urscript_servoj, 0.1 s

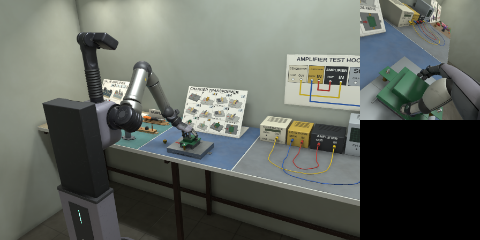R joints 136 -13 -3 115 -73 -29 172, 479 -232 77, 30 0 -95, 0 -100 0, 66, tips 13 0 105, 20 77 106, 5 80 105, -8 34 53. Torso joints 752. Base. Camera -867 -1021 766, 79 50 -35, 51 -86 -6
servoj([2.3700, -0.2256, -0.0565, 2.0146, -1.2738, -0.5020, 3.0018])
rq_move(47)
set_thumb([0.013, 0.000, 0.105])
set_index([0.020, 0.077, 0.106])
set_middle([0.005, 0.080, 0.105])
set_ring([-0.008, 0.034, 0.053])
set_torso([0.752])
set_base([0.000, 0.000, 0.0000])

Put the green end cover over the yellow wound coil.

servoj([2.4301, -0.2192, -0.0372, 2.0505, -1.2600, -0.5175, 2.9576])
rq_move(117)
set_thumb([0.013, 0.013, 0.105])
set_index([0.020, 0.066, 0.106])
set_middle([0.005, 0.068, 0.106])
set_ring([-0.008, 0.034, 0.055])
